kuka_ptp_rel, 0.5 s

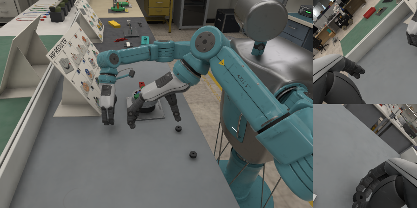R joints 105 6 -77 45 103 -69 -42, 669 6 886, 0 0 -100, 23 97 0, 16, tips 15 29 124, 24 61 125, 6 61 125. L joints 125 52 -72 111 81 -97 57, 541 232 1061, 1 0 -100, -100 0 -1, 96, tips 15 12 123, 21 -106 124, 4 -106 125. Torso joints 155. Base. Camera 620 642 1409, -16 -80 -58, -99 17 3

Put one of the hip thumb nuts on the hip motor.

R: PTP_REL {A1 5.91, A2 4.23, A3 4.74, A4 5.41, A5 4.04, A6 -11.07, A7 -2.42}
R: GRIP(1.4)
L: PTP_REL {A1 -0.07, A2 0.01, A3 -0.03, A4 -0.03, A5 -0.04, A6 0.06, A7 -0.04}
